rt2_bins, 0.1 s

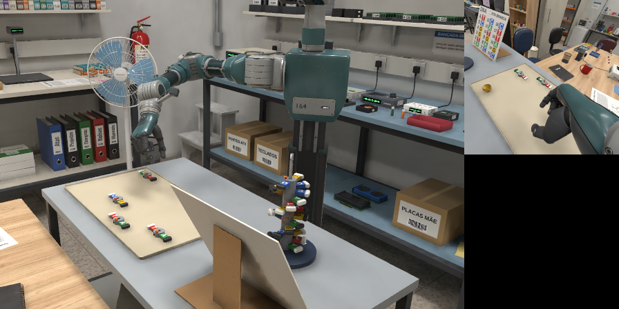R 333 -430 974, 11 40 -91, 97 -25 1, 23, tips 14 20 124, 15 74 125, 6 43 74, -10 40 66, -21 39 59. Base. Camera 1581 105 1457, -92 -22 -33, -24 97 2

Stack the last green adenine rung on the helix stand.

0 107 114 122 128 128 137 194 128 128 128 128 128 128 128 128 128 128 128 128 128 128 128 128 128 128
